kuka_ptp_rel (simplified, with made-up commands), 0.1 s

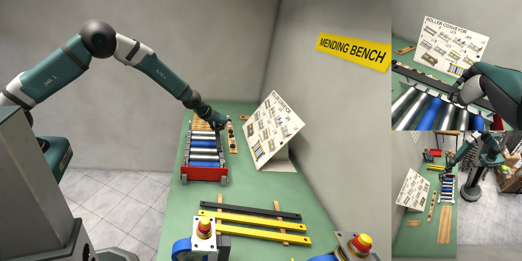R joints 78 48 86 3 39, 240 -686 180, 41 -13 -90, -31 -95 -1, 7, tips 15 31 125, 16 63 125, 6 45 65. Torso joints 750. Base. Camera -521 -399 654, 83 -20 -52, -22 -98 2

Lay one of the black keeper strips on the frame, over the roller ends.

PTP_REL {A1 0.06, A2 2.11, A3 -2.42, A4 0.12, A5 -0.16}
GRIP(0.0)
